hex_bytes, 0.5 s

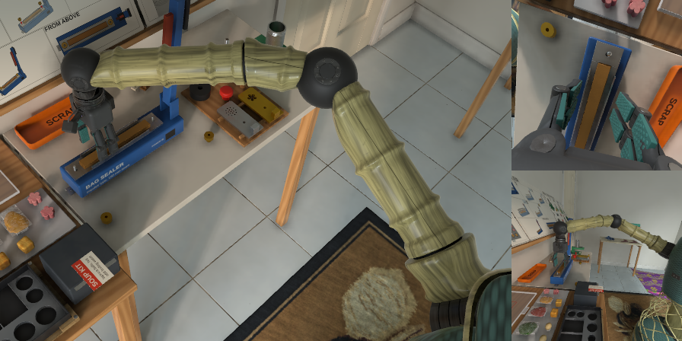R -257 1064 829, 1 100 0, -71 0 70, 58. Base. Camera 1172, 8 81 59, 99 -10 0

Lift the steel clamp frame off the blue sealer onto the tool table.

7D27E990B7ED8137E07BB800800800
